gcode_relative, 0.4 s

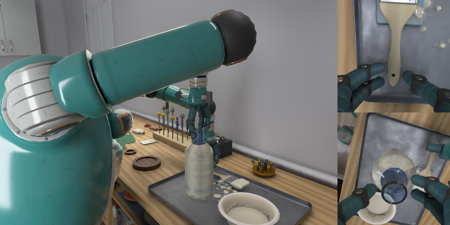R 407 54 225, 0 -1 -100, 70 71 0, 50, tips 0 -34 145, 12 33 147, -12 33 146. L 492 181 42, 2 -4 -100, -89 -45 0, 25, tips 0 22 146, 12 -21 146, -12 -21 146. Base. Camera 160 -648 447, 21 96 -21, 98 -22 -3

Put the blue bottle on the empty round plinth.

T1 G91 G1 X0.4 Y-0.2 Z-1.5 A0.0 B0.0 C0.0 S49.9
T2 G91 G1 X0.0 Y-0.2 Z47.7 A0.0 B0.0 C0.0 S36.2
T2 M100 (thumb) 0.0 1.7 -0.1
T2 M100 (index) 0.0 -1.0 0.0
T2 M100 (middle) 0.0 -1.2 -0.1
